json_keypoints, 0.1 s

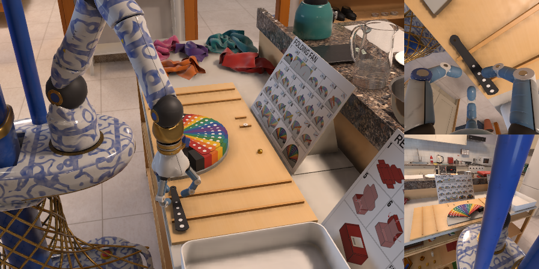R 307 -287 844, 0 0 -100, 44 -90 0, 40, tips 0 -28 133, 24 14 132, -24 14 133. Base. Camera 216 -1170 1573, 16 84 -52, 98 -20 -2
{"arm": {"points": [306.6, -287.1, 964.4, 293.5, -260.0, 844.4, 320.0, -313.9, 844.4], "thumb": [0.0, -27.8, 133.0], "index": [24.3, 14.3, 132.4], "middle": [-24.3, 14.0, 132.5]}, "base": [0.0, 0.0, 0.000]}

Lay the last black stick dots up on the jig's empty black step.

{"arm": {"points": [306.9, -288.4, 958.2, 293.9, -261.5, 838.2, 320.4, -315.2, 838.2], "thumb": [0.0, -27.2, 133.0], "index": [24.4, 14.1, 132.4], "middle": [-24.7, 14.1, 132.4]}, "base": [0.2, -0.1, 0.000]}
